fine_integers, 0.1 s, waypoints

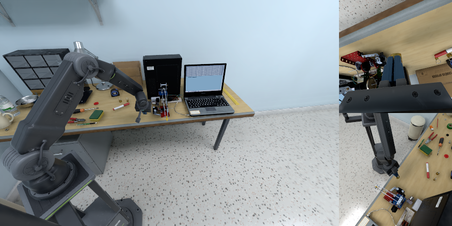R 528 89 84, 34 33 -88, -59 81 8, 1. Camera 88 -449 636, 61 46 -64, 60 -80 0
52756,8946,8399,-8054,25610,3074,133

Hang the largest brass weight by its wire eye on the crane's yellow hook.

52945,7402,7964,-4087,26064,2151,0
